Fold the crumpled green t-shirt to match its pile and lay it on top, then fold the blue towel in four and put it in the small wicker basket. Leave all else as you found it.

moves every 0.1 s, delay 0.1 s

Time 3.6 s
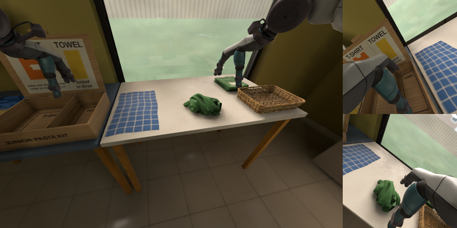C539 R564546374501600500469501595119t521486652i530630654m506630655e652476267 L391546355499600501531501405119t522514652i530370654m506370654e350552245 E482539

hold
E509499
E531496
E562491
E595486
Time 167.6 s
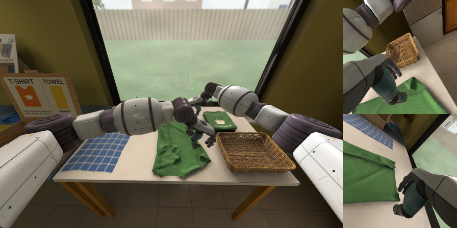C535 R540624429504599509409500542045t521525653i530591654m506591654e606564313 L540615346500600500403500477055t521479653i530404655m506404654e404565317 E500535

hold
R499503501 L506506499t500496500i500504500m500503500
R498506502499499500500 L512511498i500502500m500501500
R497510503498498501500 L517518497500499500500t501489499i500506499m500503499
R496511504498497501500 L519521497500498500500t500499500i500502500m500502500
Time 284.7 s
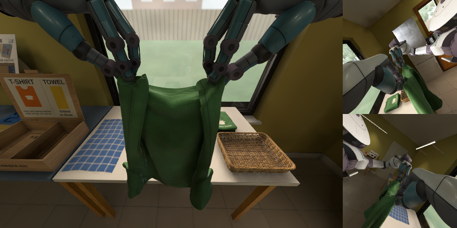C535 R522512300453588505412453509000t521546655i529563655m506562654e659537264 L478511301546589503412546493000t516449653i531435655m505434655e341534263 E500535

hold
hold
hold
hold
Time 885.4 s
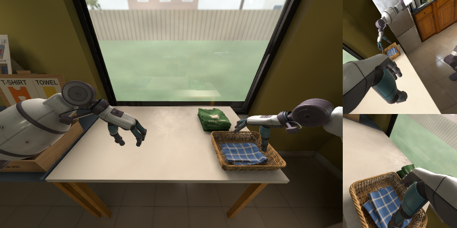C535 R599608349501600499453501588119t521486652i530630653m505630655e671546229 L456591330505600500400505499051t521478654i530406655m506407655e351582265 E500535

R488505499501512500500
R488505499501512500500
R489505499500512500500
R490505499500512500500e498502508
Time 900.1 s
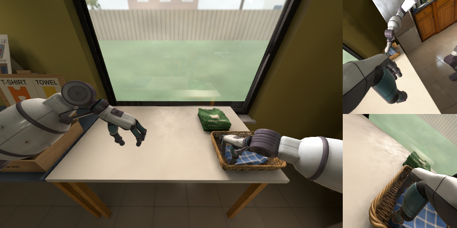C535 R578636347500600500484500599085t521505653i529568654m505651650e666559243 L456591330505600500400505499051t521478654i530406655m506407655e351582265 E500535

hold
Ri500506500
Ri500506500
Ri500506500
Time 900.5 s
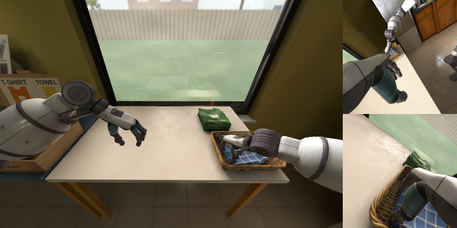C535 R578636347500600500484501599088t521505653i529575654m505651650e666559243 L456591330505600500400505499051t521478654i530406655m506407655e351582265 E500535

Ri500507500
Ri500508500
Ri500509500
Ri500509501
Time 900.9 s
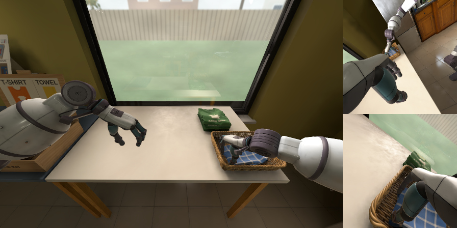C535 R578636347500600499484501599092t521505653i529583654m505651650e666559243 L456591330505600501400505499051t521478654i530406655m506407655e351582265 E500535

hold
hold
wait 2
Ri500512501
Ri500514501
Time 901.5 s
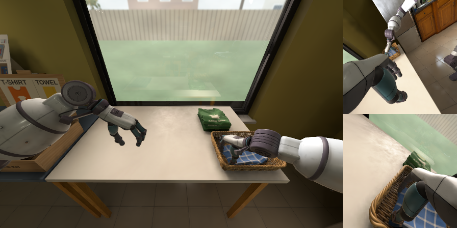C535 R578636347500600500484500599094t521505653i529588654m505651650e666559243 L456591330505600501400505499051t521478654i530406655m506407655e351582265 E500535

Ri500514501
Ri500514500
Ri500514499
Ri500514499
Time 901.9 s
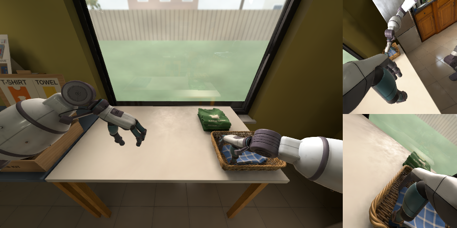C535 R578636347500600500484500599101t521505653i529602655m505651650e666559243 L456591330505600501400505499051t521478654i530406655m506407655e351582265 E500535

hold
Ri500505500
Ri500503500
hold
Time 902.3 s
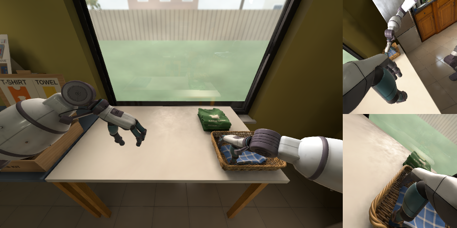C535 R578636347500600499484501599108t521505653i529617654m505651650e666559243 L456591330505600500400505499051t521478654i530406655m506407655e351582265 E500535

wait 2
R500498500i500498500m500477504
R500493500i500495500m500474504
R500485500i500495500m500475503
R501479500i500495500m500485501
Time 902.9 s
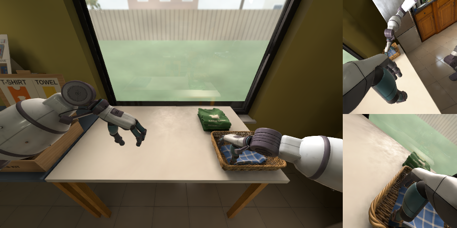C535 R578633347500600500484500599094t521505653i529613654m505627654e666558242 L456591330505600500400505499051t521478654i530406655m506407655e351582265 E500535

R501475500m500489500
R501473500500501500500t500501500m500489500
R503469501500502501500m500491500e502487498
R506467501500502500500
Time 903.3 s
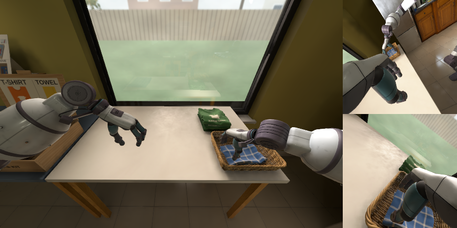C535 R579621347500600500485500599085t522506653i529611654m506613654e667554241 L456591330505600500400505499051t521478654i530406655m506407655e351582265 E500535

R508464501500502500500
R509463501500502500500
R509463501500502500500
R509465500499503500500
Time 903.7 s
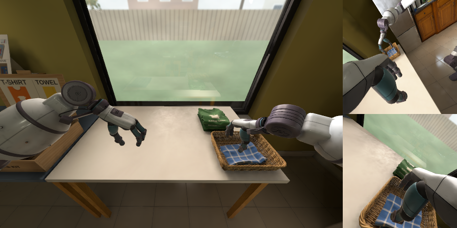C535 R582607347500600501488499599084t522506653i529611654m506610654e668550239 L456591330505600500400505499051t521478654i530406655m506407655e351582265 E500535

R510465500499503500500
R511466500500504500500
R512466500500504500500
R512467500500504500500
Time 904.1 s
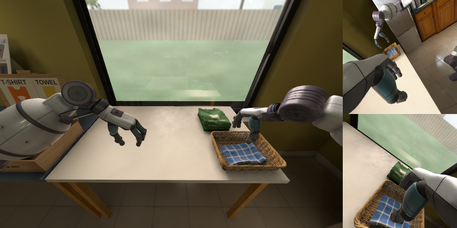C535 R587590347500600500494500600084t522506653i529611654m506610654e669546237 L456591330505600500400505499051t521478654i530406655m506407655e351582265 E500535

R513466500500505500500
R513468500500505499500e501490498
R511474500499503499500
R508481500499502500500
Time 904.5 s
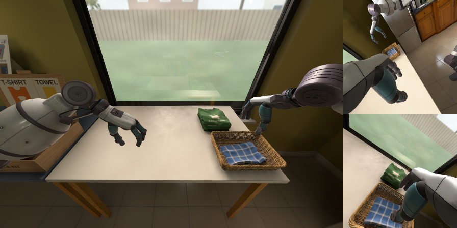C535 R592578347500600501500499600084t522506653i529611654m506610654e669543236 L456591330505600501400505499051t521478654i530406655m506407655e351582265 E500535

R504491501
hold
R500500500
hold
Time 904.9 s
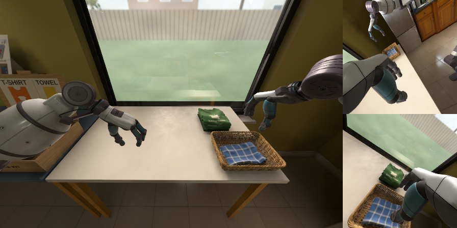C535 R594575347500600500501500600084t522506653i529611654m506610654e669542236 L456591330505600500400505499051t521478654i530406655m506407655e351582265 E500535

hold
hold
hold
hold
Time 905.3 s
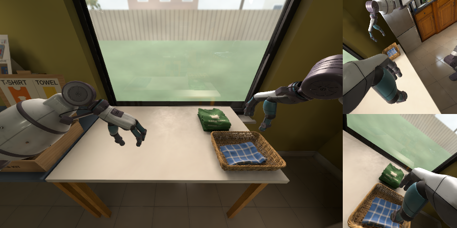C535 R594575347500600500501500600084t522506653i529611654m506610654e670542236 L456591330505600500400505499051t521478654i530406655m506407655e351582265 E500535

hold
hold
hold
hold
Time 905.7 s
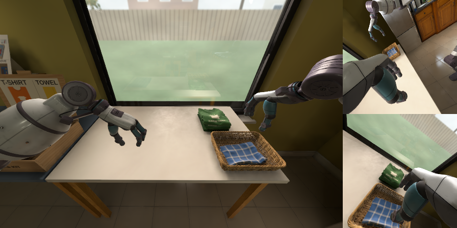C535 R594575347500600500501500600084t522506653i529611654m506610654e670542236 L456591330505600500400505499051t521478654i530406655m506407655e351582265 E500535

done
